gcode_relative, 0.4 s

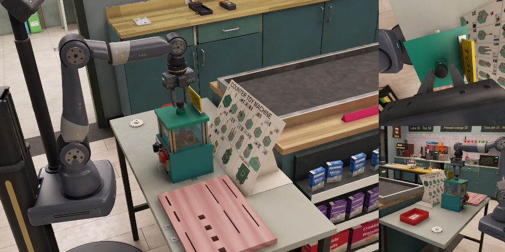R 464 73 1072, 0 0 -100, 95 30 0, 37. Base. Camera 376 -1390 1805, 7 87 -50, 99 -12 -7

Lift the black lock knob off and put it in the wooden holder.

G91 G1 X-0.1 Y0.3 Z0.2 A-0.1 B-0.1 C-45.3 S36.6
